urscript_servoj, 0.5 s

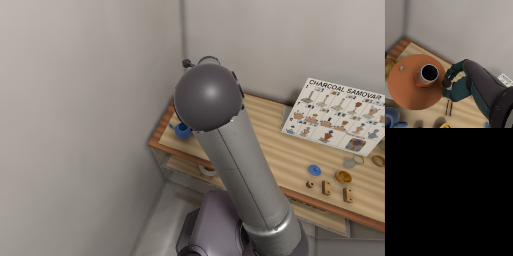R joints -62 44 -38 90 -2 26 49, 568 288 255, -1 -1 -100, 99 -15 -1, 29, tips 15 24 124, 24 67 125, 6 69 125, -10 43 56, -22 42 51. Torso joints 749. Base. Camera 5 180 858, 48 18 -86, 35 -94 0
servoj([-1.0908, 0.7656, -0.6682, 1.5772, -0.0305, 0.4619, 0.8529])
rq_move(178)
set_thumb([0.015, 0.024, 0.124])
set_index([0.024, 0.067, 0.125])
set_middle([0.006, 0.069, 0.125])
set_ring([-0.010, 0.043, 0.056])
set_little([-0.022, 0.042, 0.051])
set_torso([0.749])
set_base([0.000, 0.000, 0.0000])

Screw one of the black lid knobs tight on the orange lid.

servoj([-0.3052, 0.6318, 0.1916, 1.6381, 0.1584, 0.2527, -0.3911])
set_thumb([0.015, 0.025, 0.124])
set_index([0.024, 0.069, 0.125])
set_ring([-0.010, 0.041, 0.064])
set_little([-0.021, 0.040, 0.058])
set_base([0.000, 0.000, 0.0004])
